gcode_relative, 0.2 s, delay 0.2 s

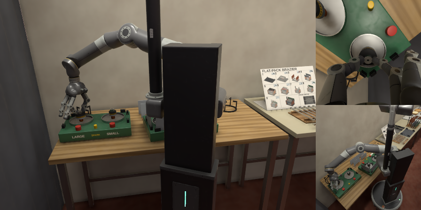R 116 725 139, 0 -1 -100, -94 33 0, 20, tips 0 -23 175, 30 107 171, 0 20 177, -30 103 173. Base. Camera -921 -193 656, 87 35 -36, 36 -93 -3

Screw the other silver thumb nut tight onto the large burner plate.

G91 G1 X0.0 Y0.3 Z0.6 A0.0 B0.0 C-22.7 S5.0
